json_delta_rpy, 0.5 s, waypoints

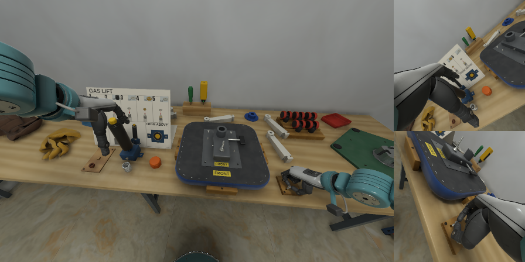R 390 -364 818, 0 0 -100, 90 43 0, 0, tips 18 34 107, 19 54 108, 7 44 67. L 416 225 1081, 0 0 -100, -100 0 0, 96, tips 15 12 123, 21 -106 124, 4 -106 125. Base. Camera 162 1 1336, 72 1 -69, 1 -100 0

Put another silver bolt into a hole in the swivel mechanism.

{"right": {"position": {"x": 24.2, "y": 32.6, "z": 96.5}, "rotation": {"roll": 0.0, "pitch": -0.2, "yaw": -6.9}, "grip": 0.01, "thumb": {"thumb_x": 0.3, "thumb_y": 2.9, "thumb_z": -1.4}, "index": {"index_x": 0.2, "index_y": -3.1, "index_z": -1.5}, "middle": {"middle_x": -0.1, "middle_y": 0.0, "middle_z": -0.3}}, "left": {"position": {"x": -0.1, "y": 0.1, "z": 0.1}}, "base": {"forward": -0.1, "left": -0.2, "turn_left": 0.0}}
